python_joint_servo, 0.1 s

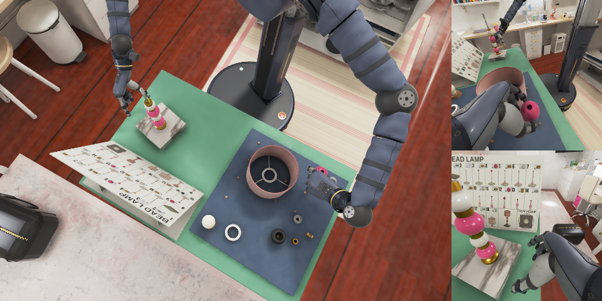R joints 67 33 -110 78 55 -7 71, 571 -48 69, -13 56 -82, 97 23 0, 59, tips 15 -4 125, 15 97 125, 6 43 75, -10 41 66, -22 39 59. L joints -24 71 9 61 115 -101 -92, 217 572 135, -46 -19 -87, -40 92 1, 25, tips 15 -19 124, 16 -73 125, 6 -44 66, -10 -40 59, -21 -40 54. Torso joints 743. Base. Camera 602 554 1081, -18 -24 -95, -80 60 0
right.servo_j([1.173, 0.567, -1.916, 1.365, 0.953, -0.121, 1.247])
right.gripper.move(0.059)
right.move_thumb(0.015, -0.004, 0.125)
right.move_index(0.015, 0.097, 0.125)
right.move_middle(0.006, 0.043, 0.075)
right.move_ring(-0.010, 0.041, 0.066)
right.move_little(-0.022, 0.039, 0.059)
left.servo_j([-0.425, 1.247, 0.161, 1.072, 2.000, -1.761, -1.609])
left.gripper.move(0.025)
left.move_thumb(0.015, -0.019, 0.124)
left.move_index(0.016, -0.073, 0.125)
left.move_middle(0.006, -0.044, 0.066)
left.move_ring(-0.010, -0.040, 0.059)
left.move_little(-0.021, -0.040, 0.054)
torso.move(0.743)
base.move(0.000, 0.000, 0.000)

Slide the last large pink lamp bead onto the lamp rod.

right.servo_j([1.173, 0.567, -1.916, 1.364, 0.952, -0.121, 1.247])
right.move_little(-0.021, 0.039, 0.059)
left.servo_j([-0.589, 1.274, 0.354, 1.218, 2.064, -1.752, -1.474])
left.gripper.move(0.010)
left.move_thumb(0.016, -0.033, 0.122)
left.move_index(0.017, -0.060, 0.123)
left.move_middle(0.006, -0.044, 0.064)
left.move_ring(-0.010, -0.041, 0.057)
left.move_little(-0.021, -0.040, 0.053)
